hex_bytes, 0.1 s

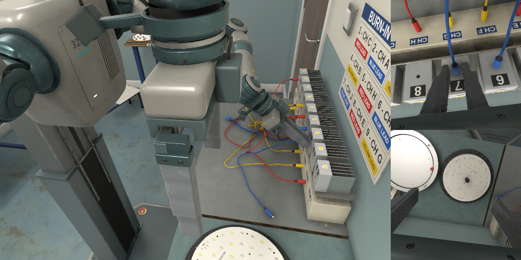R -13 247 214, 0 100 0, 21 0 98, 128. L 298 561 611, 71 69 -17, 23 0 97, 22. Base. Camera 720, -6 62 78, 100 9 0

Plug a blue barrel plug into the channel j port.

8008008008008008000007FA7FE7B3800800800D3F800800800
